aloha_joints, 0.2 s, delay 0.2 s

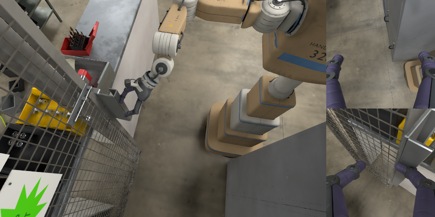R joints 83 98 -82 96 -52 -36 -136, 367 -753 1249, 49 -61 -63, -82 -56 -10, 50, tips 0 -34 146, 0 33 146. L joints 168 2 62 124 84 45 -147, 172 512 1459, 63 2 -78, -10 -99 -10, 126, tips 0 75 146, 0 -74 147. Torso joints 731. Camera 611 -518 1894, -38 -12 -92, -19 98 -5
[2.938, 0.032, 1.089, 2.157, 1.460, 0.786, -2.558, 1.00, 0.000, 0.075, 0.146, 0.000, -0.074, 0.147, 1.455, 1.702, -1.439, 1.672, -0.913, -0.625, -2.371, 0.40, 0.000, -0.034, 0.146, 0.000, 0.033, 0.146, 0.731]

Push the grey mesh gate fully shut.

[2.938, 0.034, 1.089, 2.155, 1.459, 0.786, -2.559, 1.00, 0.000, 0.075, 0.146, 0.000, -0.074, 0.147, 1.431, 1.672, -1.430, 1.514, -0.854, -0.594, -2.432, 0.41, 0.000, -0.034, 0.146, 0.000, 0.034, 0.146, 0.731]
